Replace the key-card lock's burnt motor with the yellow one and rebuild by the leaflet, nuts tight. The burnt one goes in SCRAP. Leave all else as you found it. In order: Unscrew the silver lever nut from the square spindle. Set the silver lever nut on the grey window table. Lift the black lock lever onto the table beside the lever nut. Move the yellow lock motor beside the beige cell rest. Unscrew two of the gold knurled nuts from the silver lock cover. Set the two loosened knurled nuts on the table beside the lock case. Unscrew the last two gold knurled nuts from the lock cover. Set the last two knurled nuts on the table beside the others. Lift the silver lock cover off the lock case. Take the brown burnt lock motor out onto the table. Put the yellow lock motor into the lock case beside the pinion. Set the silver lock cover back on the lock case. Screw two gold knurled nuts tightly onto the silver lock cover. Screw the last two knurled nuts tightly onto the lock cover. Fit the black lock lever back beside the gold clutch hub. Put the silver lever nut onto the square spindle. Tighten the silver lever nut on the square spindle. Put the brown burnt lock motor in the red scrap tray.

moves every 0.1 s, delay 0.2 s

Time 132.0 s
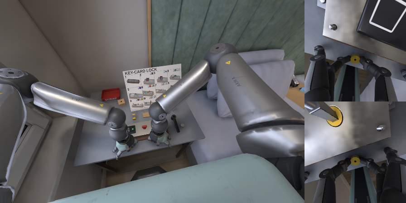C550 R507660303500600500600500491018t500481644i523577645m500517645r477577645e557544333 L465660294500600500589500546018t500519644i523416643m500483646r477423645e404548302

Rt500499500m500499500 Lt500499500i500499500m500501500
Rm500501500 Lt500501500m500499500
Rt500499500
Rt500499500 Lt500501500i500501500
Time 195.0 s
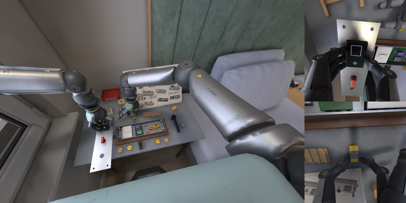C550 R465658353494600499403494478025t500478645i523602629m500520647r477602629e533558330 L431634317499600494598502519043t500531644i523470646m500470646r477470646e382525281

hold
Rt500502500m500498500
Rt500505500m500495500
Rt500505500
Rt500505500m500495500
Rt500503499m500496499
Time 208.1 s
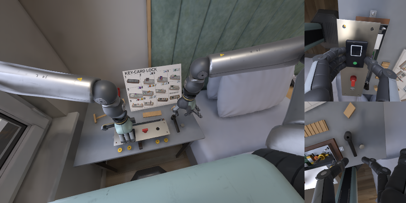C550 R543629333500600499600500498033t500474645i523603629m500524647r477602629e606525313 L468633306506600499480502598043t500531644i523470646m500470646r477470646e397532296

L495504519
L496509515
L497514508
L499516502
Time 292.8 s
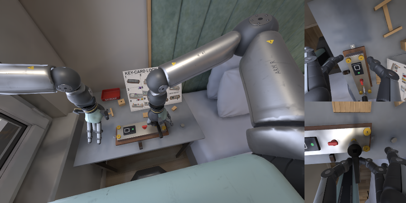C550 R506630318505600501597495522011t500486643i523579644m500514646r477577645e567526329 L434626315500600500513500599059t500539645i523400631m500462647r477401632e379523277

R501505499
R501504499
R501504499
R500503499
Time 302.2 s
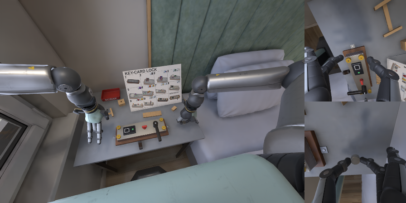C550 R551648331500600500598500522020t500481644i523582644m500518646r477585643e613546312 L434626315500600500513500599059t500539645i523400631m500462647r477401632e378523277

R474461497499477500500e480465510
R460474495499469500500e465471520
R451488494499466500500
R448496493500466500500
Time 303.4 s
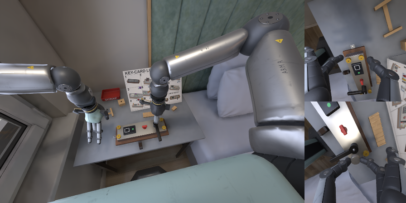C550 R506627325501600500520500598020t500481644i523582644m500518646r477586642e573525328 L434626315500600500513500599059t500539645i523400631m500462647r477401632e379523277

R501499499
hold
R500500499500499501500
R501505499500493500500
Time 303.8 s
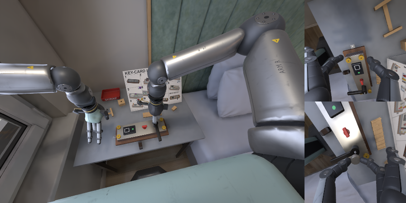C550 R504627325500600500516500599020t500481644i523582644m500518646r477586642e570525328 L434626315500600500513500599059t500539645i523400631m500462647r477401632e378523277

R502511499500487500500
R502512499500486500500
R502510499500489500500
R501508499
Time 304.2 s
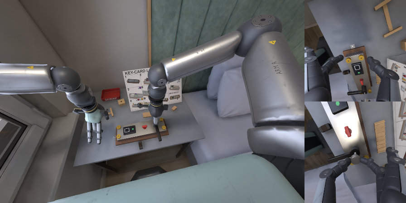C550 R504631325500600500503500600020t500481644i523582644m500518646r477586642e570526329 L434626315500600500513500599059t500539645i523400631m500462647r477401632e379523277

R501507499
R500505499
R500505499
R501504499
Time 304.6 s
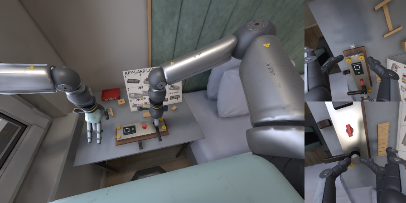C550 R505635325500600500496500600020t500481644i523582644m500518646r477586642e569529330 L434626315500600500513500599059t500539645i523400631m500462647r477401632e379523277

R501504499
R501503499
R501502499500504500500
R500501499500524500500
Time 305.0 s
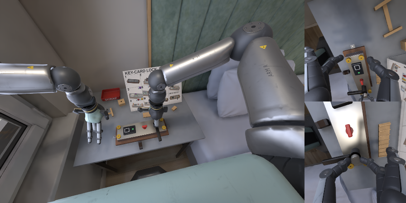C550 R505637325500600500496500600020t500481644i523582644m500518646r477586642e569530330 L434626315500600500513500599059t500539645i523400631m500462647r477401632e379523277

R500500499500547500500
R500499500501557500500
R500499499501559500500e503508502
R499499499500559500500
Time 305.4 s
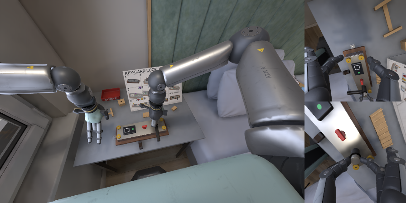C550 R505637325500600499542500591020t500481645i523582644m500518646r477586642e569533331 L434626315500600500513500599059t500539645i523400631m500462647r477401632e379523277

R499499499500559500500e501507501
R499499500501559500500e499497500
R500499500501559500500e499496500
R500499500500560500500
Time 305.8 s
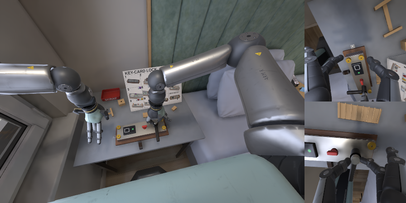C550 R504637325500600500597500524020t500481645i523582644m500518646r477586642e570536331 L434626315500600500513500599059t500539645i523400631m500462647r477401632e378522277

R500499500500559500500e500503500
R500499500501559500500e497494499
R500499500501559500500
R500499500500560500500
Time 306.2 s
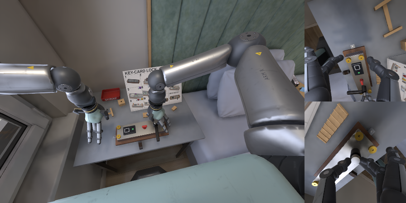C550 R504637325500600500579500439020t500481645i523582644m500518646r477586642e570536331 L434626315500600500513500599059t500539645i523400631m500462647r477401632e378522277

R501499500500560500500e500499500
R501499500500560500500e498493499
R501499499501559500500
R501499499501559500500e503506501
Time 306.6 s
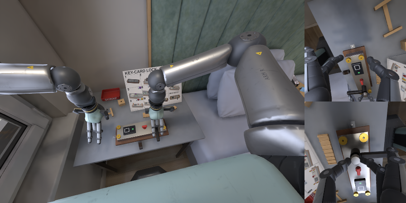C550 R504637326500600500502500400020t500481645i523582644m500518646r477586642e570536331 L434626315500600500513500599059t500539645i523400631m500462647r477401632e378523276

R501499499500559500500e500497500
R501499499500559500500e499497500
R501499499500559500500
R501499499500559500500e498499499
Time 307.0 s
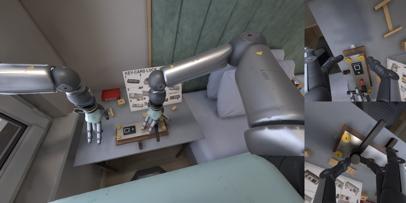C550 R504638326500600500423499436020t500481645i523582644m500518646r477586642e571536331 L434626315500600500513500599059t500539645i523400631m500462647r477401632e378523277

R501499499500560500500e498495499
R501499499500560500500
R501499498500559500500e502508501
R500499498500559500500
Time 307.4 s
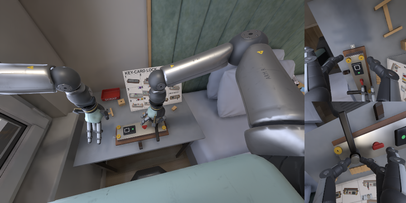C550 R505637326500600500402500521020t500481645i523582644m500518646r477586642e571535331 L434626315500600500513500599059t500539645i523400631m500462647r477401632e379523277

R500499498500556500500
R500499499500534500500e498504500
hold
hold
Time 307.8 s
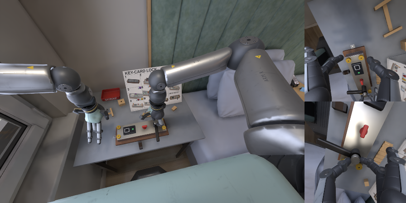C550 R505637325499600499449500586020t500481645i523582644m500518646r477586642e572539331 L434626315500600500513500599059t500539645i523400631m500462647r477401632e378523276

R501499499500500500500
hold
Rt500507498m500488496r500502499
Rt500502499m500496499r500501500
Rt500499500m500501500
hold
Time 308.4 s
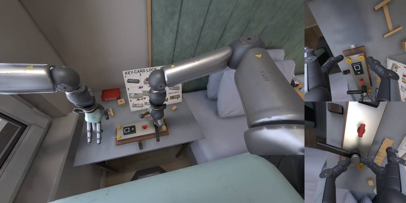C550 R505637325500600499452500588020t500481645i523582644m500518646r477587641e572538331 L434626315500600500513500599059t500539645i523400631m500462647r477401632e378522276

Rt500499500
Rm500501500
Rt500496500i500501499m500503500r500502499
Rt500495500m500504500
Rt500496500i500506497m500503500r500505497
Rt500498500i500513492r500507495
R500499499500496500500i500513492
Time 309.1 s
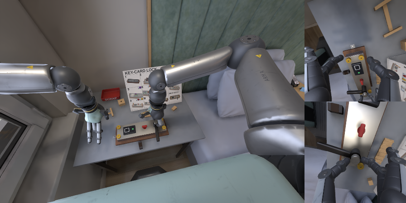C550 R505637325500600499452500588028t500477645i523582644m500522647r477587641e572538331 L434626315500600500513500599059t500539645i523400631m500462647r477401632e379522276

R500499499500476500500i500512491r500510492
R500499499500454500500
R500500499500443500500e497491500
R500500500500441500500i500504496
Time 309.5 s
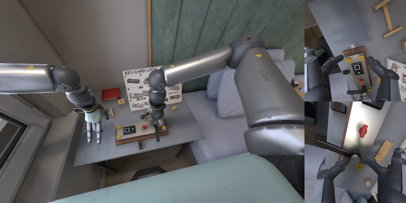C550 R505637325500600499439500579032t500475645i523596635m500524647r477592638e572538331 L434626315500600500513500599059t500539645i523400631m500462647r477401632e379522276

R501499500500441500500
R501499499500441501500i500504496e497491498
R501499499500441501500i500507494
R500500499500441500500
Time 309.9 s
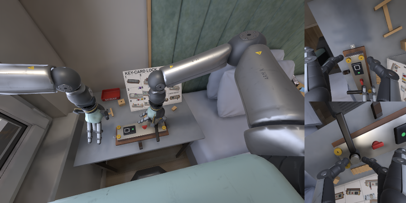C550 R505638325500600500400500505032t500475645i523598634m500524647r477596635e570535331 L434626315500600500513500599059t500539645i523400631m500462647r477401632e379523277

R500500499500441500500i500504496e493490498
R500499499500440500500
R500499500500442500500
R500499499500442500500e494491498
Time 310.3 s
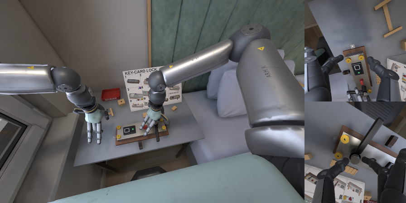C550 R504638325500600500434500425032t500475645i523603629m500524647r477596635e568530330 L434626315500600500513500599059t500539645i523400631m500462647r477401632e379523277

R500499499500441500500
R501499499500441500500
R501500499500441500500e493489497
R501500499500441500500
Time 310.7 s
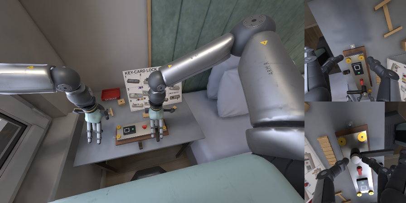C550 R504637325500600500516500401032t500475645i523602629m500524647r477596635e566526329 L434626315500600500513500599059t500539645i523400631m500462647r477401632e379523277

R500499500500440500500
R500499500500441500500
R500499500500442500500e491488496
R501500499499441500500
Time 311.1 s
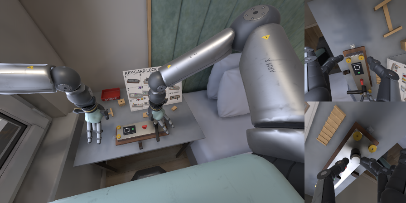C550 R504637325500600500587500451032t500475645i523602629m500524647r477596635e564522328 L434626315500600500513500599059t500539645i523400631m500462647r477401632e379523277

R500499499499441500500e501501501
R500499499500442501500
R501500499500441501500e500501500
R501500499500441500500e500502501
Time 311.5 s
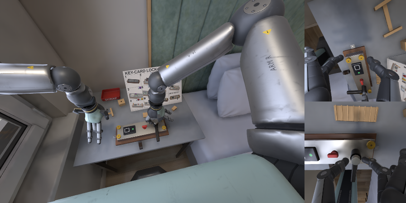C550 R504637326500600499593500537032t500475645i523602629m500524647r477596635e562519327 L434626315500600500513499599059t500539645i523400631m500462647r477401632e379523277

R500499499500441500500
R500499500500445500500
R500499499500467500500
R501500499500488500500
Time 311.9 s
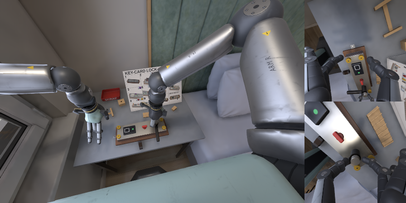C550 R504638325500600500530501595032t500475645i523602629m500524647r477596635e561518327 L434626315500600500513500599059t500539645i523400631m500462647r477401632e379523277

hold
hold
Rt500502500m500498500r500507494
R502500499t500505500m500495500
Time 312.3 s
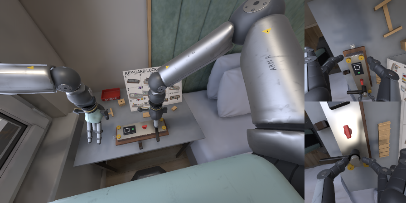C550 R504638325500600500500500600032t500475645i523602629m500524647r477596635e560517326 L434626315500600500513500599059t500539645i523400631m500462647r477401632e379523277

Rt500505500m500495500
Rt500505500m500495500
Rt500502499i500500501m500497499r500501499
R501499499500504500500t500507497i500497503m500490496r500499501
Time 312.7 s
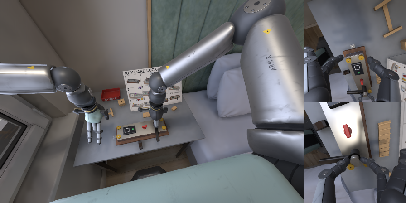C550 R505638325500600499500501600024t500478645i523602629m500520647r477602630e561517326 L434626315500600500513500599059t500539645i523400631m500462647r477401632e379523277

R501499499500525500500t500512496i500494505m500482493r500495504
R500499499500547500500t500514494i500494505m500480491r500493506
R501499500501557500500i500494505r500493505e506511504
R501499500501560500500t500514495i500494505m500480492r500494505
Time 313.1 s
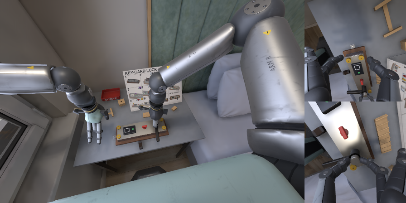C550 R505638325500600499525501597019t500480644i523599632m500517646r477599633e562518327 L434626315500600500513500599059t500539645i523400631m500462647r477401632e379523277

R500499499500560500500i500493505r500493505e505510503
R500499499500560500500i500493505r500493504
R501499499500560500500i500494504m500479491r500495503
R501499499501559500500i500495503r500496502e504510503
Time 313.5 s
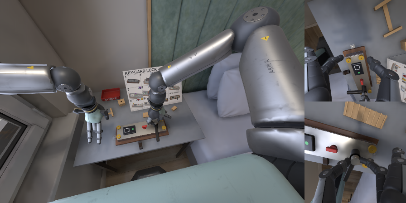C550 R505638325500600499591501541019t500481644i523591638m500517646r477591639e564523328 L434626315500600500513500599059t500539645i523400631m500462647r477401632e379523277

R501499499501559500500r500495503
R500499499500560500500
R500499499500559500500i500497501r500496502e503510502
R500499499500560500500
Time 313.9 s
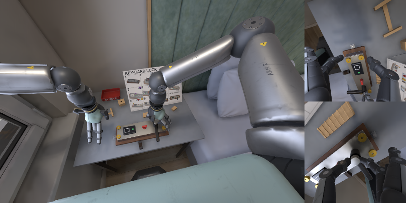C550 R505638325499600500589501454019t500481644i523586642m500517646r477584642e567528329 L434626315500600500513500599059t500539645i523400631m500462647r477401632e379523277

R500499499500559500500i500496502
R501499499500560500500i500495502r500498501e503510502
R501499499500560499500
R500499499500559500500
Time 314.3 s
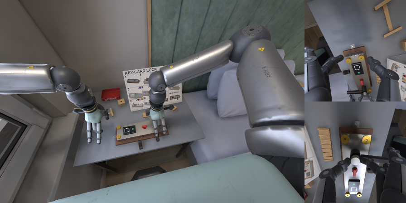C550 R505638325499600500520500402019t500481644i523582643m500517646r477581644e569532330 L434626315500600500513500599059t500539645i523400631m500462647r477401632e378523276

R500499499500559500500e502508501
R501499499500559500500
R500498500500560500500e499500500
R500499500500560500500e496496499
